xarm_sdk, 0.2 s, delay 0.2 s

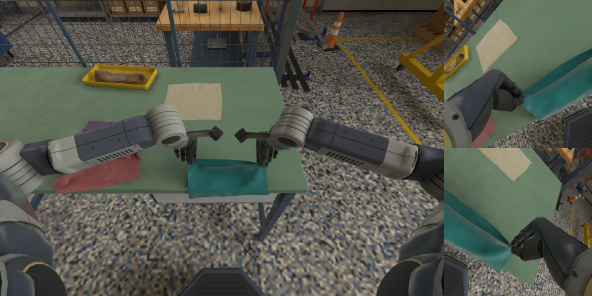R 465 -126 933, -19 0 -98, 98 6 -19, 0, tips 15 35 125, 22 50 126, 4 51 126, -13 47 122, -27 49 109. L 465 95 937, -20 1 -98, -98 5 20, 0, tips 14 -40 125, 21 -48 125, 4 -50 126, -12 -47 122, -28 -49 109. Base. Head 0 52. Camera 109 0 1455, 61 0 -79, 0 -100 0
right.set_servo_cartesian([464.6, -126.4, 932.6, -169.2, -0.5, 93.1])
right.set_gripper_position(0)
right.move_thumb(14.7, 35.5, 125.3)
right.move_index(21.9, 50.0, 125.6)
right.move_middle(4.3, 50.8, 126.2)
right.move_ring(-12.6, 47.3, 121.9)
right.move_little(-27.2, 48.7, 109.3)
left.set_servo_cartesian([465.0, 95.5, 937.0, 168.6, -0.2, -92.8])
left.set_gripper_position(0)
left.move_thumb(14.3, -40.2, 124.6)
left.move_index(21.1, -47.7, 124.8)
left.move_middle(3.5, -50.2, 125.6)
left.move_ring(-12.3, -46.9, 121.9)
left.move_little(-28.0, -49.3, 108.7)
base.move(0.0, 0.0, 0.0)
head.move(-0.1, 52.1)

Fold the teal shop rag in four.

right.set_servo_cartesian([490.1, -126.6, 911.4, -166.1, -0.7, 93.1])
right.move_thumb(16.4, 50.5, 120.4)
right.move_index(20.4, 41.3, 122.7)
right.move_middle(4.6, 47.2, 124.4)
right.move_ring(-12.6, 47.8, 121.8)
right.move_little(-27.1, 48.7, 109.3)
left.set_servo_cartesian([490.9, 96.2, 915.2, 165.6, -0.5, -92.8])
left.move_thumb(16.2, -52.0, 120.6)
left.move_index(20.2, -41.9, 122.8)
left.move_middle(4.0, -47.1, 124.2)
left.move_ring(-12.3, -47.4, 121.5)
